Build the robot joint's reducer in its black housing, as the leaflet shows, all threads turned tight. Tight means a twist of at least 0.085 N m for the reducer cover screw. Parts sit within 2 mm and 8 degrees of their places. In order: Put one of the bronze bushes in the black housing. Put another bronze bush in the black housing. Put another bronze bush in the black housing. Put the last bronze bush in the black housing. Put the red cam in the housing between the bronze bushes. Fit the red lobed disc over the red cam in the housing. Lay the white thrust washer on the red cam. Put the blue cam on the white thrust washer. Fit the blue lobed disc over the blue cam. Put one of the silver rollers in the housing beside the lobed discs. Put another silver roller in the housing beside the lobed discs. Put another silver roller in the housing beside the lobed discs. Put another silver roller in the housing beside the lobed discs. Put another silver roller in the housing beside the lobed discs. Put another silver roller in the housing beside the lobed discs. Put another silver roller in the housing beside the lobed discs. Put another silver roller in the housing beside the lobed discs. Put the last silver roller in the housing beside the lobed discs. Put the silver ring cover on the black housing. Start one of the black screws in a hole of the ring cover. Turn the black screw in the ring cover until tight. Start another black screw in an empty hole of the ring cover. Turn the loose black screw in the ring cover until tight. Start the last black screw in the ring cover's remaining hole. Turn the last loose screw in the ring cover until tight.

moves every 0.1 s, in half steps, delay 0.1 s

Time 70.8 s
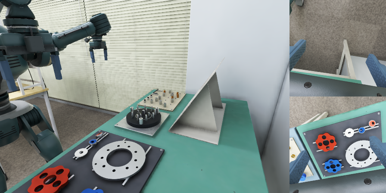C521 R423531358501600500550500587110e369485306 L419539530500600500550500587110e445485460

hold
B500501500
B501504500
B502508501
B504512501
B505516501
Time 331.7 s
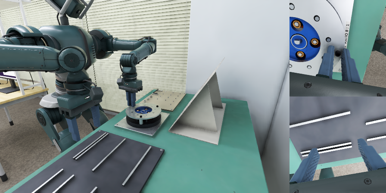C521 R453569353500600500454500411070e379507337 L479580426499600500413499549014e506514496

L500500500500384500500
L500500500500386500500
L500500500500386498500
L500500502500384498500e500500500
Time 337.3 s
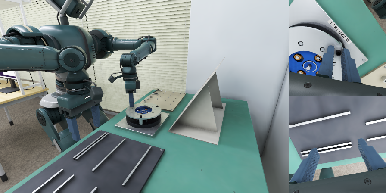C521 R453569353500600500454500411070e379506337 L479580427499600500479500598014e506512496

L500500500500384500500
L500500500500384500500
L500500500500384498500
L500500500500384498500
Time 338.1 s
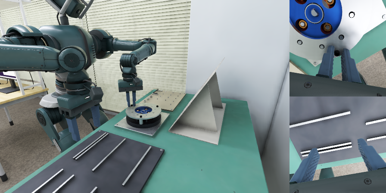C521 R453569353500600500454500411070e379506337 L479580427499600500405499469014e506515496

L500500500500384500500
L500500500500384498500
L500500500500384498500
L500500500500384500500
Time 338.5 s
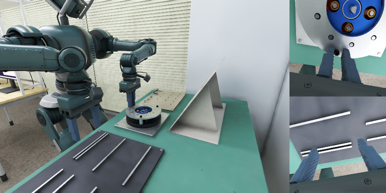C521 R453569353500600500454500411070e379507337 L479580427499600500459500409014e506516497

L500500500500384500500
L500500500500384500500
L498500500500384500500
L500500500500392500500
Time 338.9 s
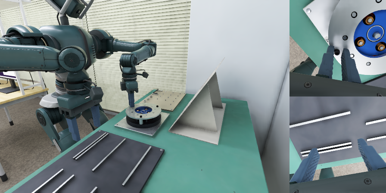C521 R453569353500600500454500411070e379507337 L479580427500600500530500405014e505518497

L500500500500432500500e500500500
L500500500500472500500
hold
hold
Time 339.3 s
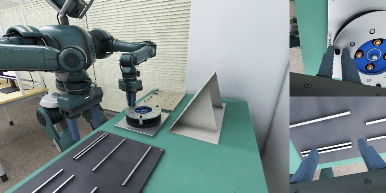C521 R453569353500600500454500411070e379507337 L479580426500600500580500440014e505519497

L500500500500548500485
L500500500500594500500
L500500500500614500500
L502500498500616500500
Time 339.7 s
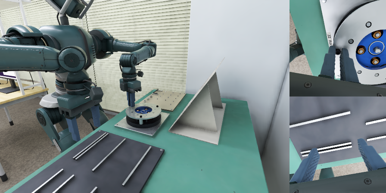C521 R453569353500600500454500411070e379507337 L479580427500600500557500418009e505519497

L502500498500616500500
L502500498500616500500
L503500496500616500500
L503500496498614500500
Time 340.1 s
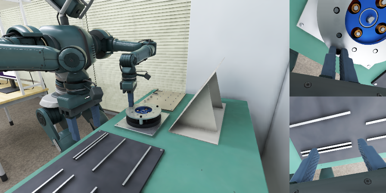C521 R453569353500600500454500411070e379507337 L479580427499600500478500403008e505517497

L503500496498614500500
L501500494498616500500
L501500494498618502500e500490498
L501500494498616502500
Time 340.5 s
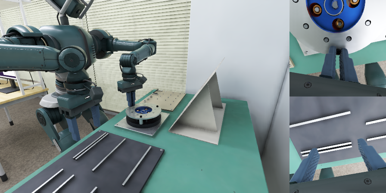C521 R453569353500600500454500411070e379507337 L479580427500600501413500450008e506516496

L501500494498614502500
L499500494498614502500
L499500494498616502500
L499500494498616502500
